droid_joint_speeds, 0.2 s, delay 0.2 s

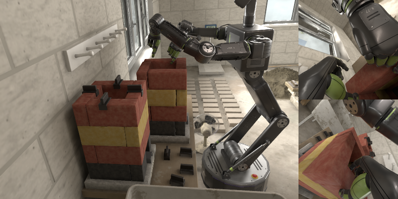R joints 94 16 -74 99 68 -69 -1, 499 83 424, 45 -8 -89, 21 98 2, 32, tips 16 15 125, 16 79 125, 6 45 63, -10 43 56, -22 42 51. L joints 90 12 -44 50 87 -96 -67, 605 62 471, 26 -5 -96, 19 98 0, 44, tips 16 -6 124, 15 -87 125, 6 -43 74, -10 -40 66, -21 -39 60. Torso joints 459. Base. Camera 659 1380 813, 0 -90 -44, -100 4 -7

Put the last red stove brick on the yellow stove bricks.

[0.00, 0.00, 0.00, 0.00, 0.00, 0.00, 0.00, 0.83, 0.000, 0.000, 0.000, 0.000, 0.000, 0.000, 0.000, 0.000, 0.000, 0.000, 0.000, 0.000, 0.000, 0.000, 0.000, 0.00, -0.01, 0.00, 0.01, 0.00, 0.01, 0.01, 0.54, 0.000, 0.000, 0.000, 0.000, 0.000, 0.000, 0.000, 0.000, 0.000, 0.000, 0.000, 0.000, 0.000, 0.000, 0.000, 0.000, 0.000, 0.000, 0.00]
